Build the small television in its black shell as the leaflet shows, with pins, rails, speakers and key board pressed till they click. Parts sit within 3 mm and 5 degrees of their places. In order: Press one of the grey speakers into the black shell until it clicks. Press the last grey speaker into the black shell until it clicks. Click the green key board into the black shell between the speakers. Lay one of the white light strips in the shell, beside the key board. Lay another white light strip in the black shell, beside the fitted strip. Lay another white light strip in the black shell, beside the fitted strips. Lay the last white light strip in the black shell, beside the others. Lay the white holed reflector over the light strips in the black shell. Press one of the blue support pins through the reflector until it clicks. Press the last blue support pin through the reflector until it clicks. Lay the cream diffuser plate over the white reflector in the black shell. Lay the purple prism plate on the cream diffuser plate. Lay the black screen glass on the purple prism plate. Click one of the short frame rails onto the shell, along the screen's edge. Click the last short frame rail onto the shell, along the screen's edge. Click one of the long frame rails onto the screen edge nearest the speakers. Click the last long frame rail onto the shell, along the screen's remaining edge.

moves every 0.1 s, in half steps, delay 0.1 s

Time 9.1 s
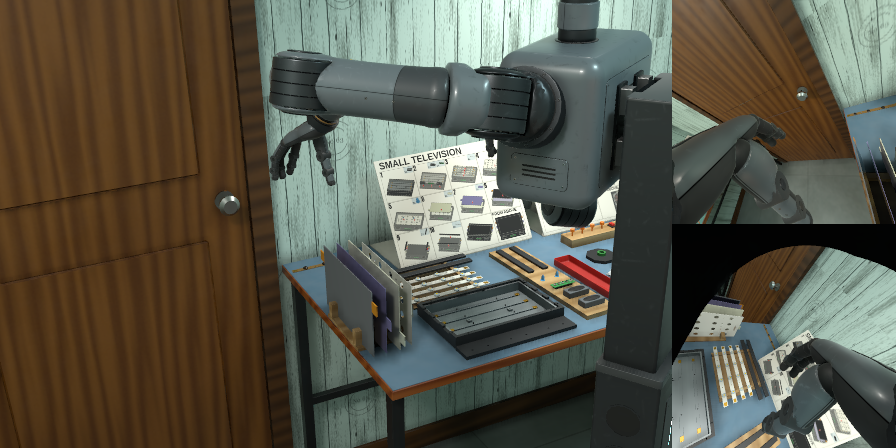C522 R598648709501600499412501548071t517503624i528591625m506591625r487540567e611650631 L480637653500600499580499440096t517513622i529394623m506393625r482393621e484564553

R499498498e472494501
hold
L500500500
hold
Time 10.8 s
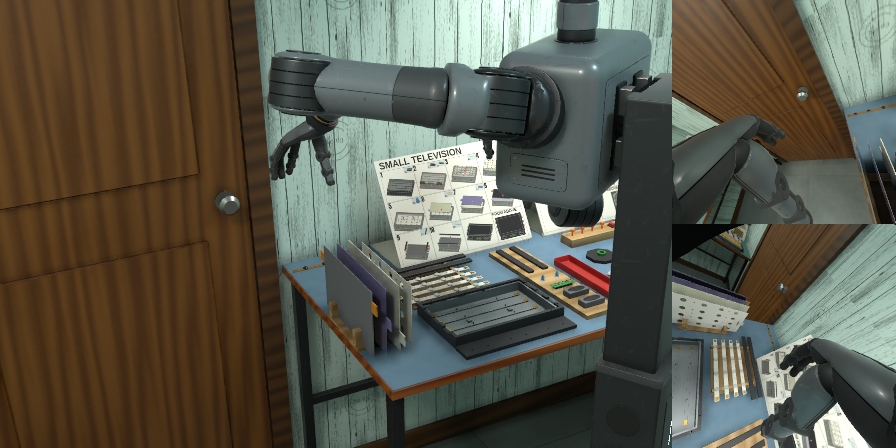C522 R598651713504600509407500536073t517502624i528591625m506592625r487540567e617651632 L479637653500600499580499440096t517513622i529394623m506393625r482393621e484564553

R503554517519454493500e614496497
R505568504515450493500e625484492
R510584489511450495500e633470490
R520596471503452498500e635456486
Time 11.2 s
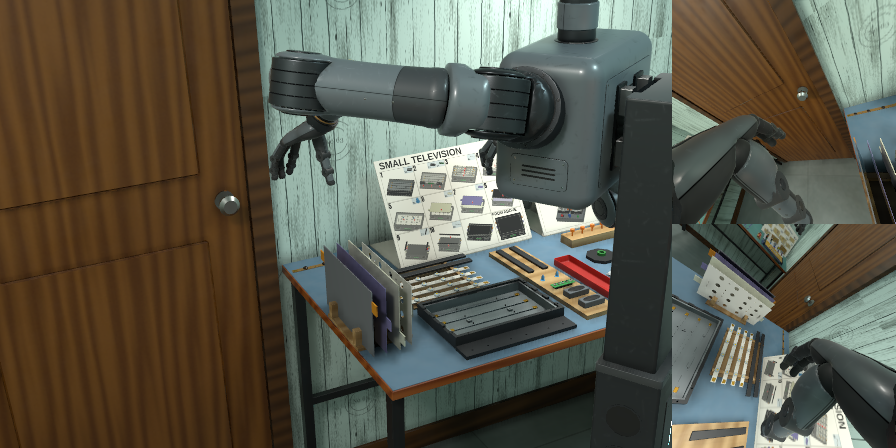C522 R599664717504597525400504499073t517502624i528591625m506592625r487540567e647648632 L479636653500600499580499440096t517513622i529394623m506393625r482393621e484564553

R533604451496454500500e634442487
R548608434489460502500e628426486
R565608419485468502500e617416488
R577602409482478502500e604408489
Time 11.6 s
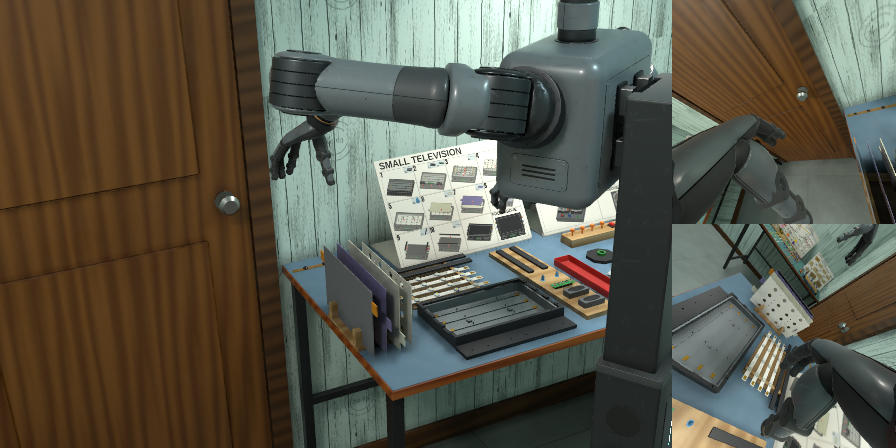C522 R608687706497598521405504468073t517502624i528591625m506592625r487540567e674634630 L480636653500600499580499440096t517513622i529394623m506393625r482393621e484564553

R589590404481486500500e590406493
R594574405482492497500e574408498
R594560413483496496500e558416502
R587546424485500495500e543426504
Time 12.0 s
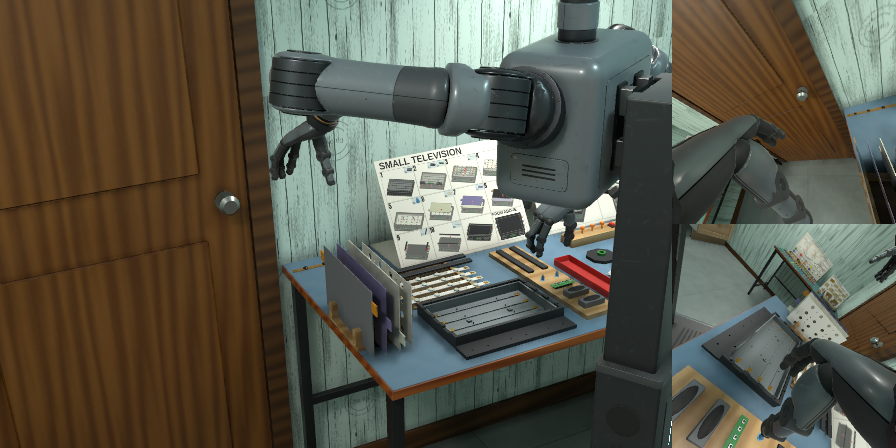C522 R627704686497600508409501459073t517502624i528591625m506592625r487540567e691614629 L480637653500600499580499440096t517513622i529394623m506393625r482393621e484564553

R575532439488502496500e530440507
R558520454491502496500e520456506
R536512470493502497500e512474504
R516506488
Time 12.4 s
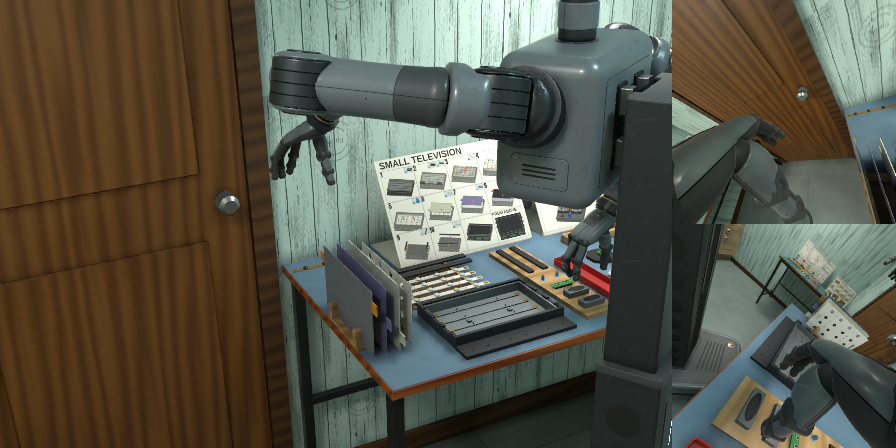C522 R641711674500600500408500460073t517502624i528591625m506592625r487540567e696605630 L480636653500600499580499440096t517513622i529394623m506393625r482393621e484564553

hold
hold
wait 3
R499500503
hold
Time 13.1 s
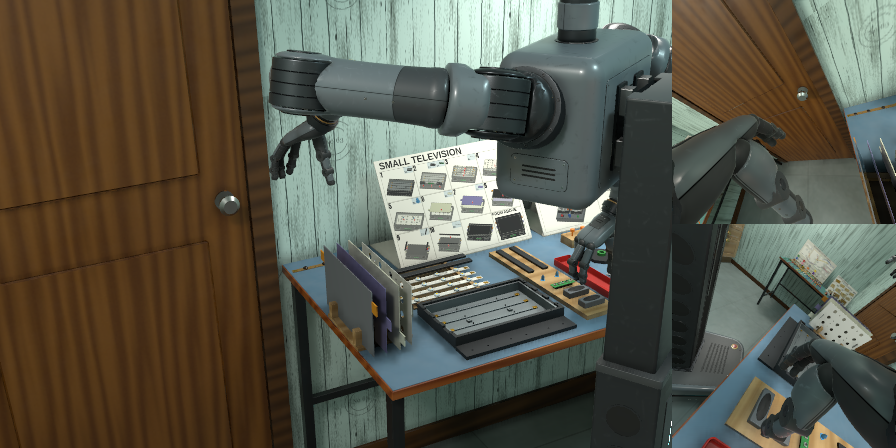C522 R642711673500600500408500460073t517502624i528591625m506592625r487540567e696604630 L480636653500600499580499440096t517513622i529394623m506393625r482393621e484564553

hold
hold
R501526502502500499500
R500554504
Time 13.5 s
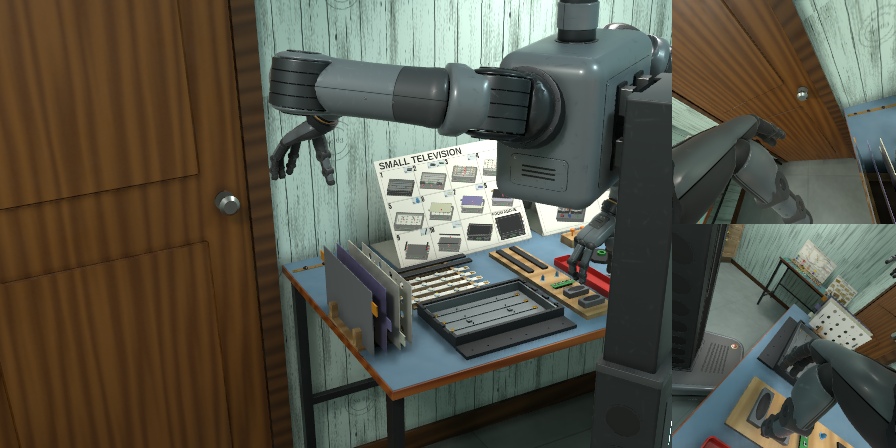C522 R642711674500600500408500460073t517502624i528591625m506592625r487540567e696605630 L480637653500600499580499440096t517513622i529394623m506393625r482393621e484564553

R499564506
R499560506503500501500
R499548503
R500532500
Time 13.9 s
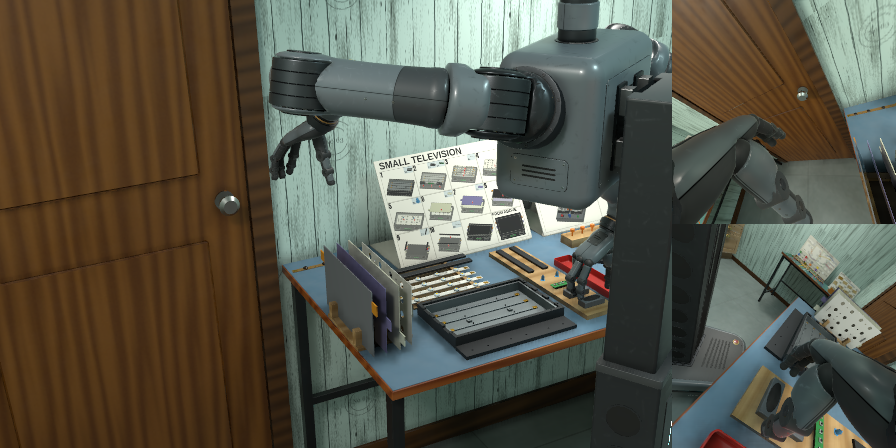C522 R642724675500600501408501460073t517502624i528591625m506592625r487540567e691613633 L480637653500600499580499440096t517513622i529394623m506393625r482393621e484564553

R499516498
hold
hold
hold
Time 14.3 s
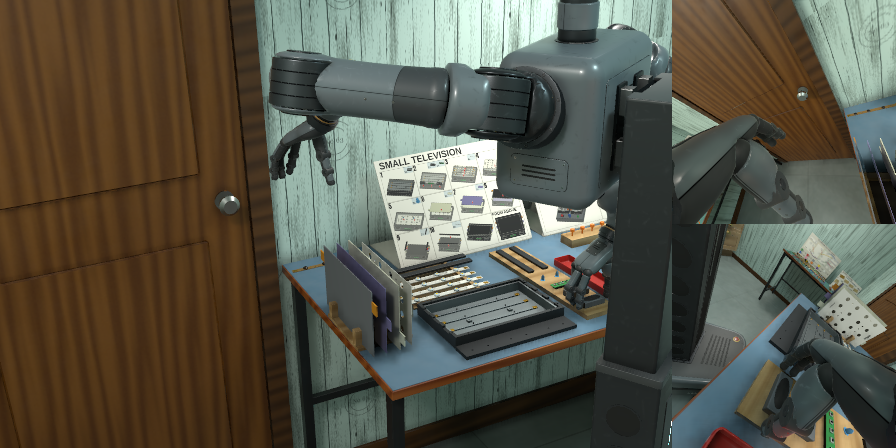C522 R642728675500600502408501460073t517502624i528591625m506592625r487540567e690616633 L480636653500600499580499440096t517513622i529394623m506393625r482393621e484564553

R502500499497502499500t500503500i500497500m500495500
hold
R503498501t500503500i500497500m500495500
Rt500503500i500497500m500495500
R500500500t500503500i500497500m500495500
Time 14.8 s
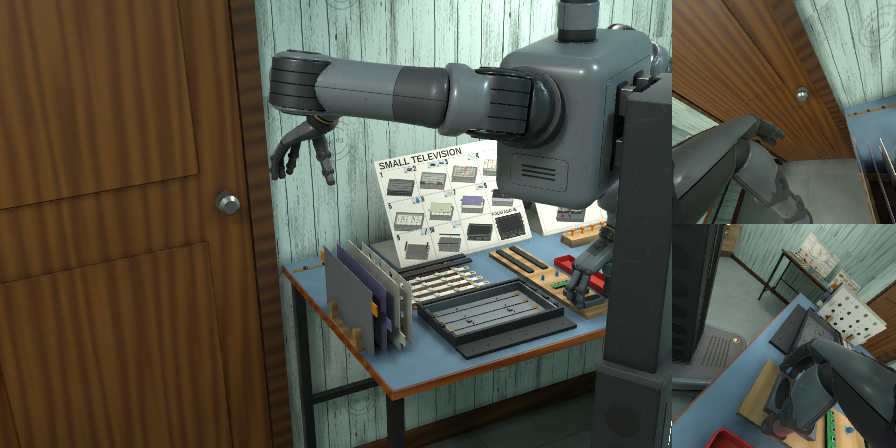C522 R642728675501600500408501461067t517505624i527588625m506587625r487540567e690616633 L480637653500600499580499440096t517513622i529394623m506393625r482393621e484564553

Rt500503500i500497500m500495500
Rt500503500i500496500m500499500
Rt500503500m500501500
Rt500503500i500496500
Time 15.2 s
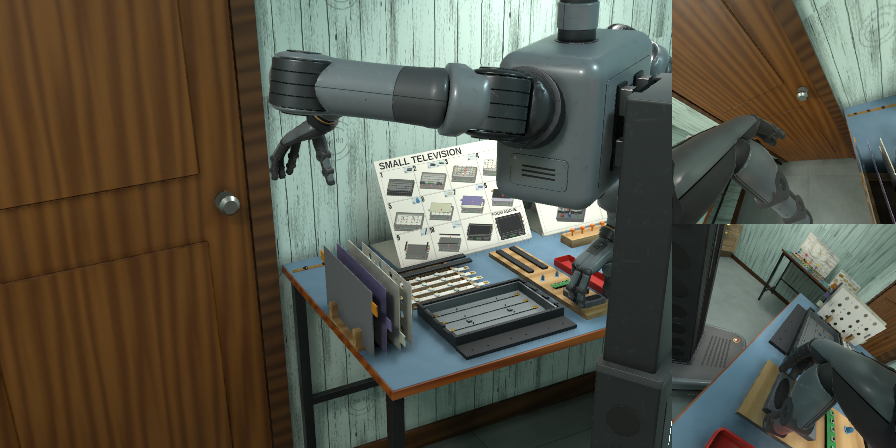C522 R642728675501600500408501461058t517509624i527583625m506584625r487540567e690616633 L480637653500600499580499440096t517513622i529394623m506393625r482393621e484564553

Rt500499500i500501500m500499500
Rt500510499i500495499m500494499r500500499
Rt501523497i499489499m500488498r500500497
Rt502533494i499484498m500484496
Rm500484496r500500497
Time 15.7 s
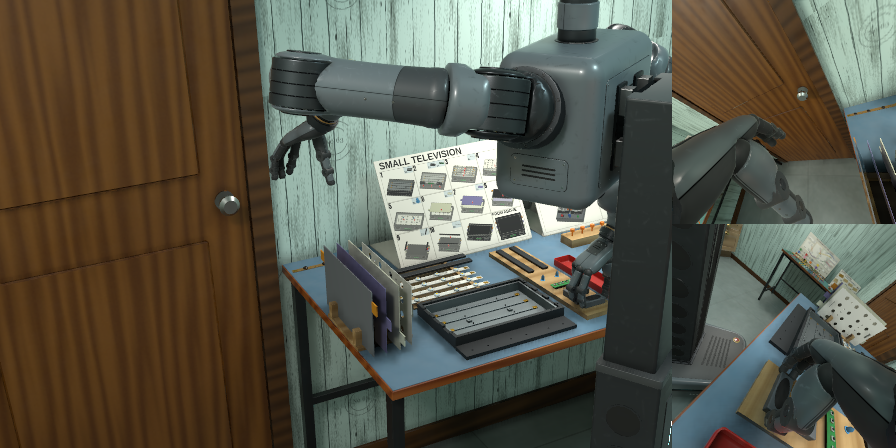C522 R642728675501600500408501461054t517511624i527582625m506582624r487540564e690616633 L480637653500600499580499440096t517513622i529394623m506393625r482393621e484564553

Rt503533493i499482498m500481496r500500497
R500498500r500500497 L501500497
R500490500r500500497 L497500483
R499480498 L491500468
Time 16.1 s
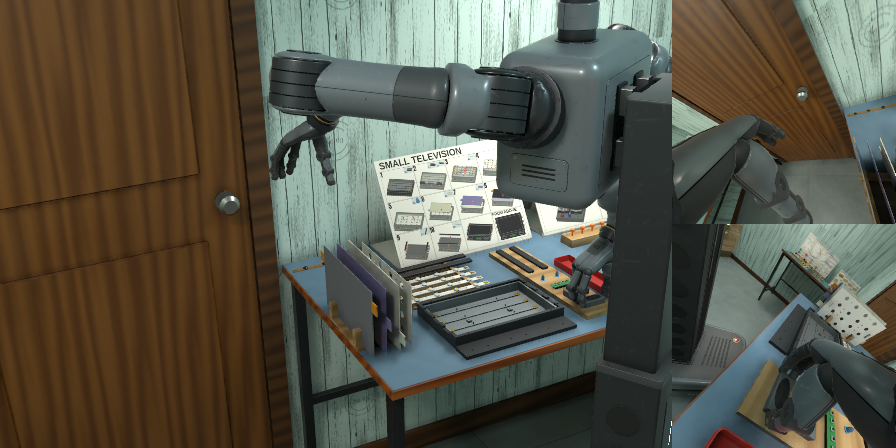C522 R642727675500600500408501461054t516511624i527582625m506581625r487540561e690615633 L479637652500600499580499440096t517513622i529394623m506393625r482393621e484563552

R484472489t503534493r500501497 L489500457
R465466477500502500500 L489498453
R440468465 L487498454
R422474455r500501498 L487500456
